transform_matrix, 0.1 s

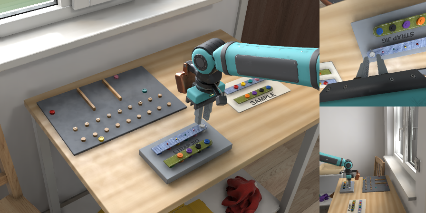R 527 -77 71, 0 0 -100, 30 95 0, 22. Base. Camera 91 809 923, 43 -64 -64, -81 -59 4
matrix: -0.953 0.302 -0.001 0.527 0.302 0.953 -0.003 -0.077 0.000 -0.003 -1.000 0.071; gripper: 0.022
base: 0.000 0.000 0.000

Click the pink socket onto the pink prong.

matrix: -0.927 0.376 -0.002 0.565 0.376 0.927 -0.003 -0.082 0.001 -0.003 -1.000 0.090
